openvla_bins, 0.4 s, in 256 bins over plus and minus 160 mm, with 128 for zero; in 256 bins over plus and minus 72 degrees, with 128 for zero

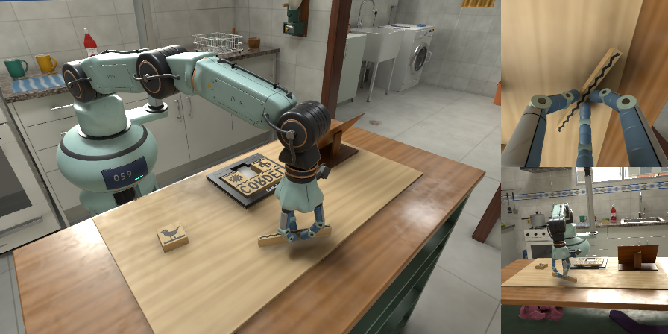R 100 143 622, 3 85 52, 26 50 -83, 14, tips 0 -17 146, 14 9 145, -10 7 145. Base. Camera 496, -2 -85 -53

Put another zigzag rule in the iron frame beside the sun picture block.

111 82 147 128 120 124 0 128 128 128 129 127 128 128 128 128 128 128 128
